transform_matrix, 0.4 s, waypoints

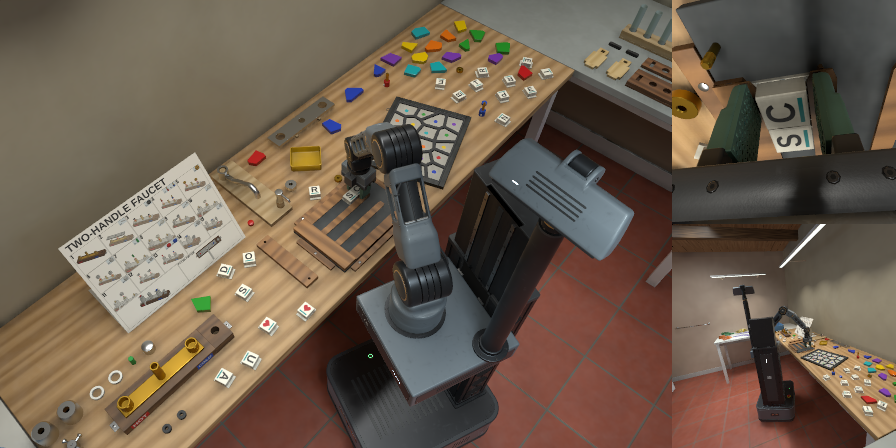R -2 -451 32, 0 0 -100, -37 93 0, 42. Base. Camera 520 523 1419, -24 -52 -82, -90 43 -1
matrix: -0.930 -0.367 -0.005 -0.002 -0.367 0.930 0.001 -0.451 0.004 0.003 -1.000 0.032; gripper: 0.042
base: 0.000 0.000 0.000

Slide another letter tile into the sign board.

matrix: -0.933 -0.359 -0.004 -0.001 -0.359 0.933 0.002 -0.452 0.003 0.003 -1.000 0.047; gripper: 0.045
